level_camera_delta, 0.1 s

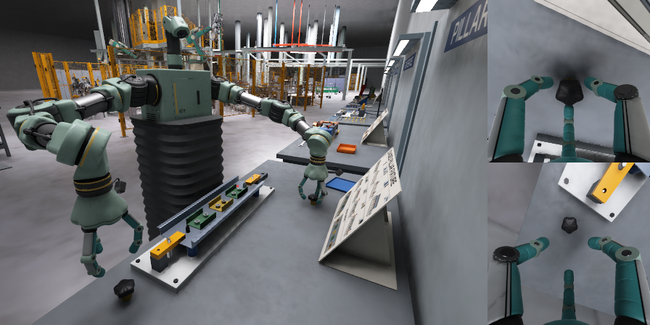R -279 347 404, 0 100 0, 88 0 -47, 69, tips 0 -43 147, 37 21 147, -37 22 146. L 294 458 882, 0 100 0, 37 0 -93, 56, tips 0 36 147, 31 -18 147, -31 -18 147. Base. Camera 492, 0 33 94, 100 -1 0

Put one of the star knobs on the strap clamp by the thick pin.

R500500500500500500499t500500500i500500500m499500500 L500500500500500500490t500495500i495503500m504502500 B500500500
